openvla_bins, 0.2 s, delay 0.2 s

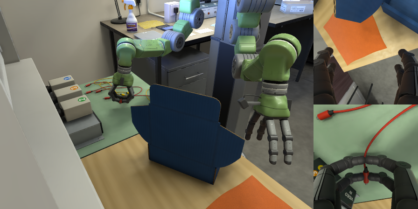R -170 -15 1066, -16 88 46, 99 14 7, 0, tips 18 -7 131, 18 6 131, -18 10 129, -18 -10 129. L 301 116 620, -2 97 24, -2 -24 97, 126, tips 18 74 147, 18 -74 147, -18 -74 147, -18 74 147. Base. Camera 619, -2 -83 -55

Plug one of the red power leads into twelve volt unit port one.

103 122 148 142 187 154 0 128 128 128 128 128 128 128 128 128 128 128 128 128 128 128 128 128 128 255 128 128 128 128 128 128 128 128 128 128 128 128 128 128 128
